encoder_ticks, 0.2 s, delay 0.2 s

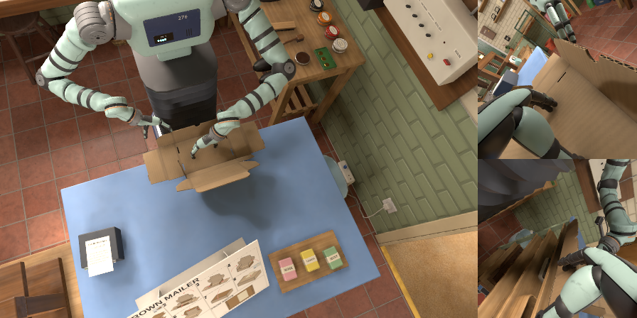R joints -3 50 -24 137 68 -63 -25, 300 -163 892, 36 5 -93, 16 98 11, 81, tips 12 -11 103, 18 89 104, 3 91 105. L joints 55 35 -67 99 80 -56 -4, 419 -8 873, 12 0 -99, -8 100 -1, 81, tips 14 6 102, 18 -89 104, 4 -90 105. Torso joints 307. Base. Camera 869 -132 2031, -30 19 -93, 35 93 8
2010,2622,1776,3604,2825,1336,1767,81,12,-11,103,18,89,104,3,91,105,2674,2448,1281,3169,2959,1411,2005,81,14,6,102,18,-89,104,4,-90,105,307,0,0,2048

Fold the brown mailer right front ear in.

1945,2686,1835,3544,2935,1456,1571,81,12,-11,103,18,89,104,3,89,105,2677,2442,1273,3158,2964,1402,2004,68,14,5,102,18,-90,104,6,-83,107,306,0,0,2048
